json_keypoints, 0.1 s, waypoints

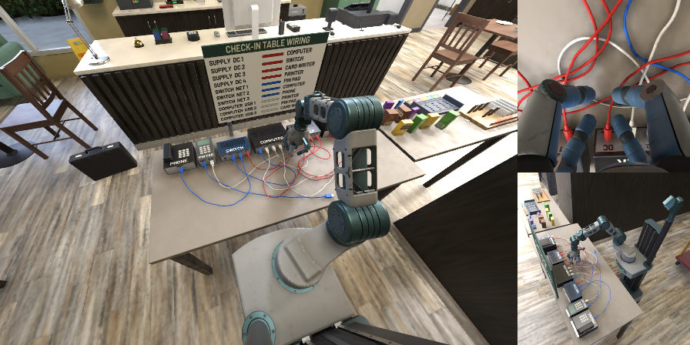R 553 -220 57, 7 0 -100, 73 68 5, 38, tips 0 -28 158, 28 0 157, 0 29 157, -28 0 157. Base. Head -17 54. Camera 10 141 719, 56 -17 -81, -30 -95 0
{"arm": {"points": [545.0, -219.7, 177.0, 531.9, -239.9, 55.9, 574.1, -200.7, 58.6], "thumb": [0.0, -28.1, 157.5], "index": [27.7, 0.0, 157.3], "middle": [0.0, 28.6, 157.3], "ring": [-28.2, 0.0, 157.4]}, "base": [0.0, 0.0, 0.000], "head": [-0.301, 0.941]}

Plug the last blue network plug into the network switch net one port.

{"arm": {"points": [510.6, -221.4, 182.0, 491.4, -238.0, 61.1, 541.5, -207.6, 63.2], "index": [27.8, 0.0, 157.1], "middle": [0.0, 28.7, 157.6], "ring": [-27.8, 0.0, 157.3]}, "head": [-0.285, 0.941]}
